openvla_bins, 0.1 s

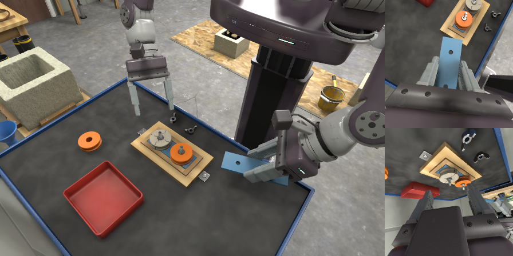R -97 -52 610, 15 97 19, 97 -19 18, 75. L 128 77 494, -59 39 71, 30 -71 64, 44. Base. Camera 532, 2 -66 -75

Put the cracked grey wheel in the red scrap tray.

129 130 127 128 128 127 203 128 128 128 128 128 128 91 128 128 128
